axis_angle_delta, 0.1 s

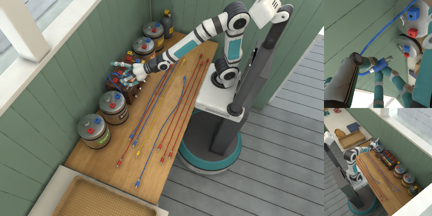R 575 307 380, 79 45 -43, -49 87 1, 13, tips 0 -14 145, 112 -36 130, 7 12 145, -7 12 144, -101 -33 138. Base. Camera 66 958 1395, 20 -47 -86, -92 -38 0

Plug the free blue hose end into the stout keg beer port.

position: 2.5 0.6 -3.8; rotation: -0.14 -0.46 -0.88 5.1; gripper: 1.6; thumb: 0.0 3.2 -2.6; index: 0.0 0.0 0.0; middle: -1.5 -2.6 -2.2; ring: 1.5 -2.5 -2.2; little: 0.0 0.0 0.0
base: 0.0 0.0 0.0
